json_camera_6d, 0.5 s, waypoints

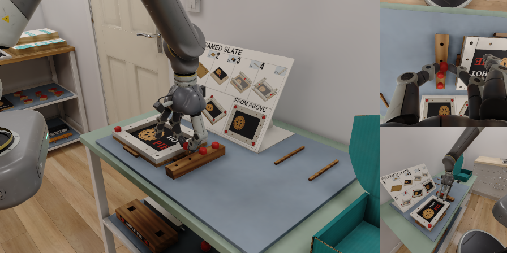R -8 44 994, 2 89 46, -64 -34 69, 16, tips 0 -20 175, 30 98 175, 0 19 177, -30 99 175. Base. Camera 563, -4 -90 -43
{"arm": {"position": [-0.008, 0.044, 0.994], "rotation": [-0.765, 0.311, -0.565, -0.644, -0.339, 0.686], "gripper": 0.016, "thumb": [0.000, -0.020, 0.175], "index": [0.030, 0.098, 0.175], "middle": [0.000, 0.019, 0.177], "ring": [-0.030, 0.099, 0.175]}, "base": [0.000, 0.000, 0.000]}

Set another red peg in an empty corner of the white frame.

{"arm": {"position": [-0.081, 0.032, 1.010], "rotation": [-0.766, 0.302, -0.567, -0.642, -0.345, 0.684], "gripper": 0.002, "thumb": [0.000, 0.005, 0.163], "index": [0.030, 0.094, 0.176], "middle": [0.000, -0.020, 0.156], "ring": [-0.030, 0.095, 0.176]}, "base": [0.000, 0.000, 0.000]}
